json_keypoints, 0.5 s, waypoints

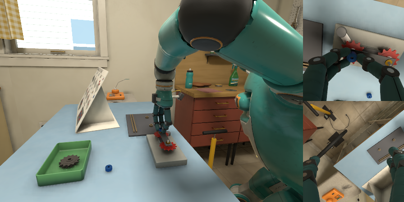R 478 -167 341, 0 0 -100, 0 100 0, 126, tips 0 -75 146, 12 74 147, -12 74 147. L 431 227 73, 0 -1 -100, -72 69 -1, 10, tips 0 14 145, 12 -14 147, -12 -13 146. Base. Camera 253 725 318, 40 -88 -26, -91 -42 3
{"right": {"points": [477.8, -167.0, 461.1, 478.2, -239.9, 341.0, 478.1, -93.8, 341.2], "thumb": [0.0, -74.9, 145.6], "index": [11.5, 73.6, 146.7], "middle": [-11.5, 73.6, 146.7]}, "left": {"points": [430.8, 227.2, 193.3, 420.4, 237.1, 73.2, 442.2, 216.1, 73.4], "thumb": [0.0, 13.8, 145.1], "index": [11.5, -13.7, 146.7], "middle": [-11.5, -13.3, 146.2]}, "base": [0.0, 0.0, 0.000]}

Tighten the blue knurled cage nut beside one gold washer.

{"right": {"points": [477.9, -167.0, 461.1, 478.3, -239.9, 341.0, 478.3, -93.8, 341.2]}, "left": {"points": [430.0, 224.1, 193.0, 412.4, 219.1, 72.8, 449.3, 229.5, 73.1], "thumb": [0.0, 18.5, 145.1], "index": [11.5, -16.7, 146.7], "middle": [-11.5, -16.3, 146.2]}, "base": [-0.2, -0.1, 0.000]}
